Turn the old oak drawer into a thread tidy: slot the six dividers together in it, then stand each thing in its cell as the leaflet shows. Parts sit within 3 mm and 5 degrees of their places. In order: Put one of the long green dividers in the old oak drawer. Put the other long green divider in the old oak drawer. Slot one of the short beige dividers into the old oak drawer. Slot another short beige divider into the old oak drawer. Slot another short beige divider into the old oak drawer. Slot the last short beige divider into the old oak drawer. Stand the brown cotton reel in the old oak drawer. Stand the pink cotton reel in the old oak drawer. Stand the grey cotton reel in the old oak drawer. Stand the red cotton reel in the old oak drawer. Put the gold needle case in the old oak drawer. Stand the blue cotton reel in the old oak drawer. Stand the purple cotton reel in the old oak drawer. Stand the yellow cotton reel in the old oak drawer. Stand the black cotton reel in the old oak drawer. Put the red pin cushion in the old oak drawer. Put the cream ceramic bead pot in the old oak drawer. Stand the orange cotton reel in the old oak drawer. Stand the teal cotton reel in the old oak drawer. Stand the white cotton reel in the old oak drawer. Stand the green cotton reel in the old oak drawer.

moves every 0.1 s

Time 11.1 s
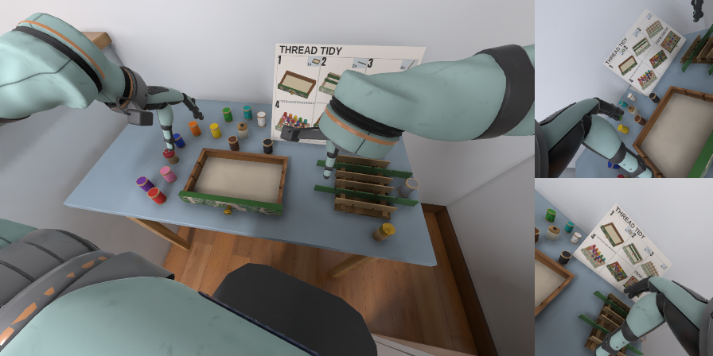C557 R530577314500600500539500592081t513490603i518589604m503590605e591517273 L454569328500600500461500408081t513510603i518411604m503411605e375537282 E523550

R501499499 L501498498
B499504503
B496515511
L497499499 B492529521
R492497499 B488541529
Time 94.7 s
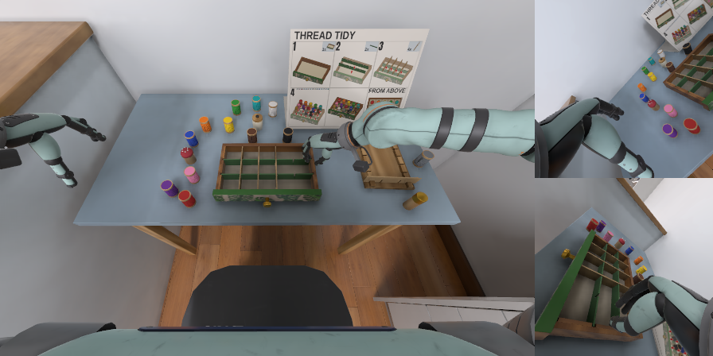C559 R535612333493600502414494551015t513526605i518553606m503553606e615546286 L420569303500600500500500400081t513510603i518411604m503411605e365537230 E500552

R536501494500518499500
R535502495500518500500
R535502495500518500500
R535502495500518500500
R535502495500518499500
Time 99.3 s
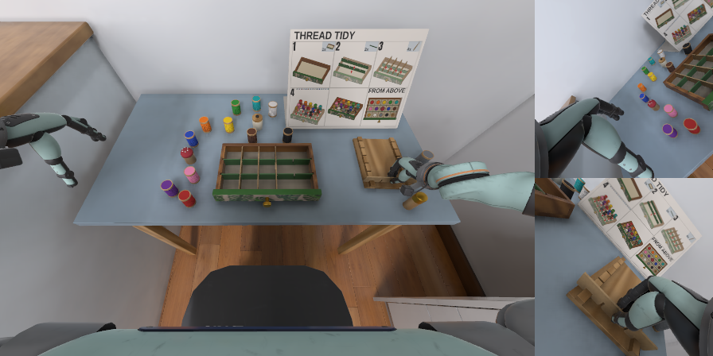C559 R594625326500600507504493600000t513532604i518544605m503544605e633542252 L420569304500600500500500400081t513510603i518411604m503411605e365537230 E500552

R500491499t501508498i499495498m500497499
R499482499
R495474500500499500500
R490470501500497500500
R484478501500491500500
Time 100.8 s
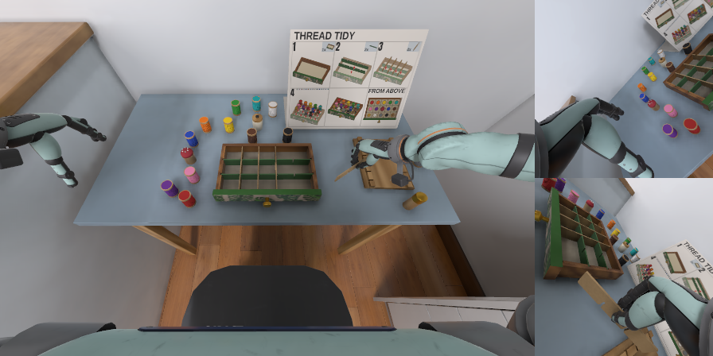C559 R562613331497600506438493578000t513532605i517544605m503544605e628540266 L420569304500600500500500400081t513510603i518411604m503411605e365537230 E500552

R471499503500481501500
R471498503500481501500
R471498503500482500500
R471499503500482500500
R471499503500482500500
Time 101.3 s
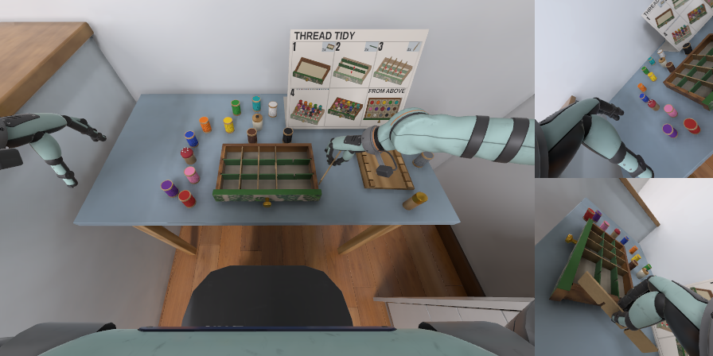C559 R546613333495600503415494552000t513532605i517544605m503544605e622544278 L420569304500600500500500400081t513510603i518411604m503411605e365537230 E500552

R471499503500481500500
R471498502501481500500
R471498503501482501500
R472499503500482501500
R474499502500482500500
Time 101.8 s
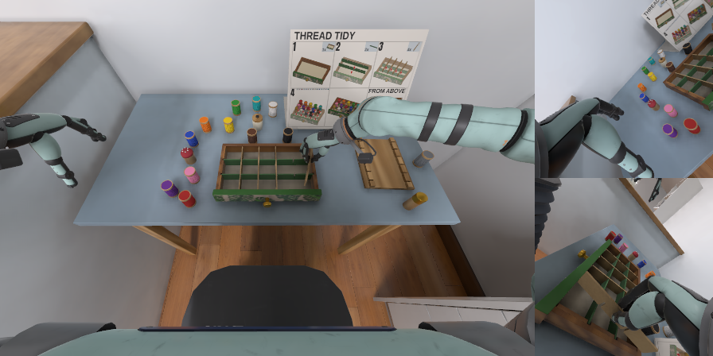C559 R529613335493600501402493518000t513532605i517544605m503544605e611550290 L420569303500600500500500400081t513510603i518411604m503411605e365537230 E500552

R477500502500483500500
R483502502500488500500
R489504501501495500500
R494503499t500507497
hold
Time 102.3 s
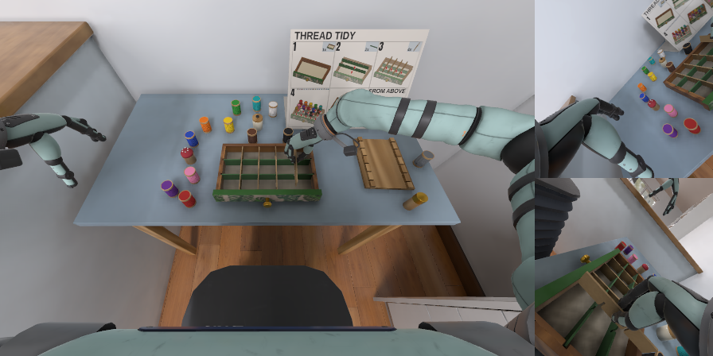C559 R521615336493600500400493500000t513532605i517544605m503544605e604555296 L420569303500600500500500400081t513510603i518411604m503411605e366537230 E500552

R501498499500500500500
hold
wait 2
R501499499
hold
R502499499
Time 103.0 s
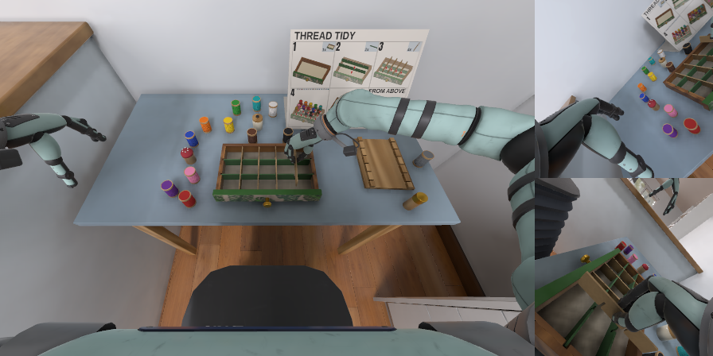C559 R521615336493600500400493500000t513532604i517544605m503544605e604555296 L420569303500600500500500400081t513510603i518411604m503411605e366537230 E500552

hold
hold
hold
R501500498501498501500
R501502497502497502500
R500502497
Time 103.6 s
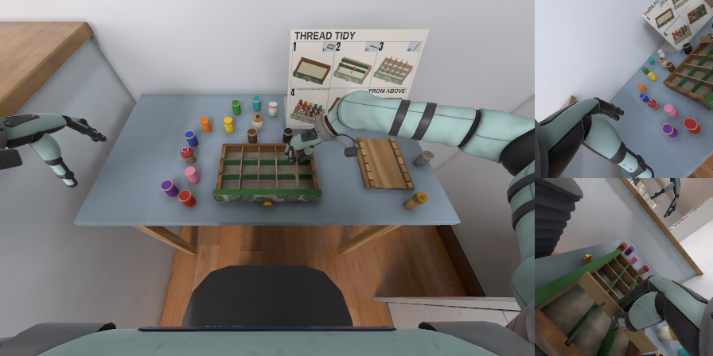C559 R521615336492600501400492498000t513532604i517544605m503544605e604556296 L420569303500600500500500400081t513510603i518411604m503411605e366537230 E500552

R500500498
hold
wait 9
R499499499500500501500
R499500499
R500503499
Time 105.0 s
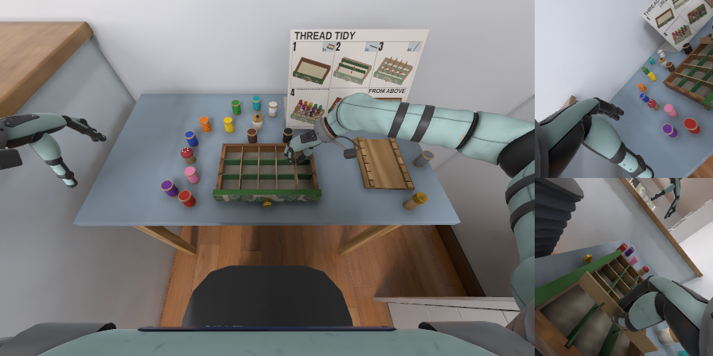C559 R521616336491600501400491498000t513532604i517544605m503544605e604557296 L420569303500600500500500400081t513510603i518411604m503411605e366537230 E500552

R500506499
R500507499
R500506499
Re499500501
hold
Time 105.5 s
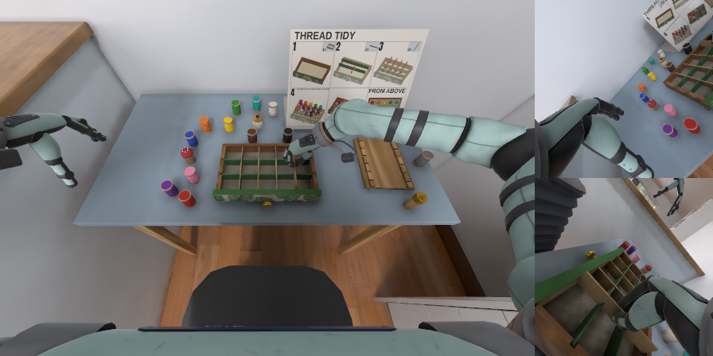C559 R520620336491600501400491498000t513532604i517544605m503544605e604559296 L420569303500600500500500400081t513510603i518411604m503411605e366537230 E500552

hold
hold
hold
R501503499
R501507499
R501509499
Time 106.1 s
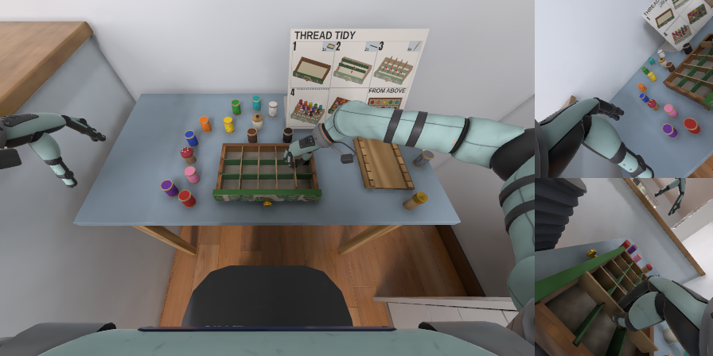C559 R521621336491600501400491497000t513532604i517544605m503544605e603560296 L420569303500600500500500400081t513510603i518411604m503411605e366537230 E500552

R501509499
R500507499
R500505499500499500500
R501503498
hold
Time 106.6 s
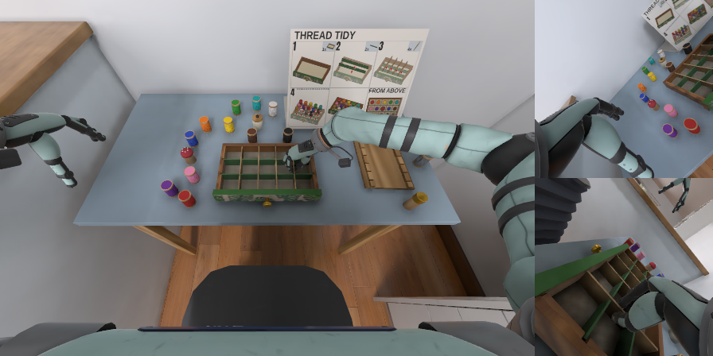C559 R521625335491600501400491497000t513532604i517544605m503544605e603563295 L420569303500600500500500400081t513510603i518411604m503411605e366537230 E500552

hold
hold
hold
R501499499t500503499i500498499m500499499
R501498499t500499500i500499500m500499500
Ri500501500m500501500
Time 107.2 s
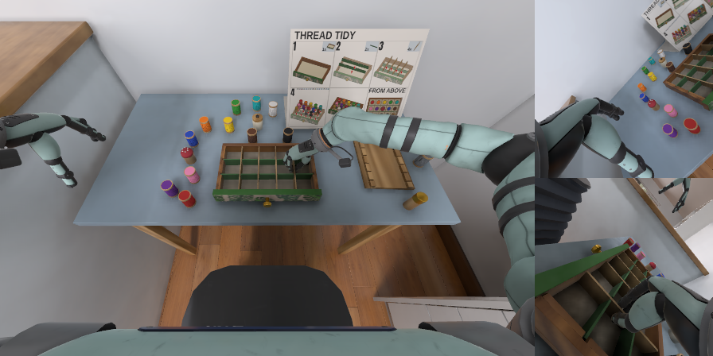C559 R521625335491600501400491497001t512531604i518544606m503544606e603562295 L420569303500600500500500400081t513510603i518411604m503411605e366537230 E500552

Rt500499500i500502500m500502500
Rt500498500i500503500m500503500
R500498499t500497500i500503500m500503500
R500492499t500495500i500507500m500507500
R500484499t500497500
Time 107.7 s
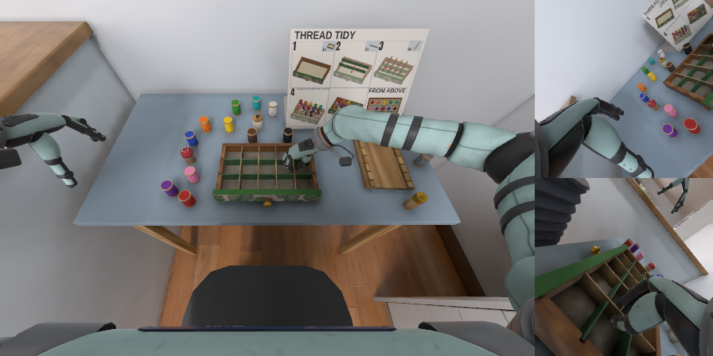C559 R521623335491600501400491497011t512527604i518550605m503550605e603562295 L420569303500600500500500400081t513510603i518411604m503411605e366537230 E500552

R500475499i500504500
R499467501500501500500t501499500i500502500m500503500
R490468510502503498500t501493500i500507500m500507500e492477509
R480474520504505496500t500488500i500512500m500512500
R471486527505507495500t500485500i500515500m500514500
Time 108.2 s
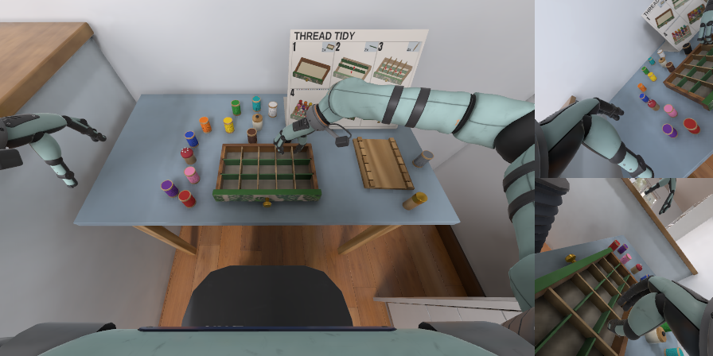C559 R514609342495600505400495502030t513518604i518561605m503561605e599552300 L420569304500600500500500400081t513510603i518411604m503411605e365537230 E500552

R467497531506509495500
R466500533507509495500
R466500533507509494500
R466501532507510494500
R467501531507509495500
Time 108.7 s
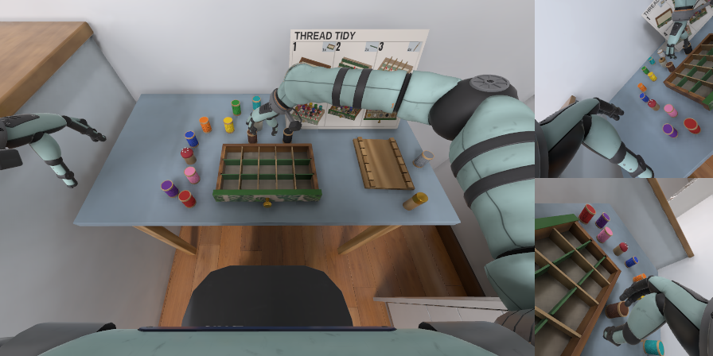C559 R496610361508598515402505519046t513510604i518569605m503569605e576549310 L420569303500600500500500400081t513510603i518411604m503411605e366537230 E500552

R471502527507508495500
R477504521507507496500
R486506514505504498500
R494507507
R499505502501501500500
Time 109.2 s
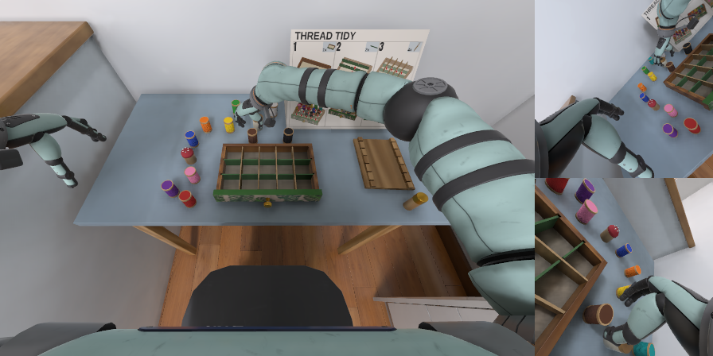C559 R487613370515597521404508528047t513510604i518569605m503569605e559551311 L420569303500600500500500400081t513510603i518411604m503411605e366537230 E500552

hold
hold
hold
hold
hold
L501499500
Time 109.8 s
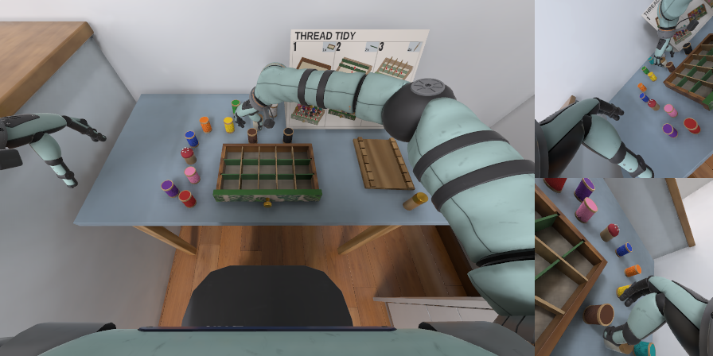C559 R487614370515597521404508528047t513510604i518569605m503569605e559551311 L420569303500600500500500400081t513510603i518411604m503411605e366537230 E500552

L500501502e499504503
Re498498500 L500502504500500499500e499509505
L501504506500501498500e499509507
L501506509e499511511
L503508511501502499500e498514512
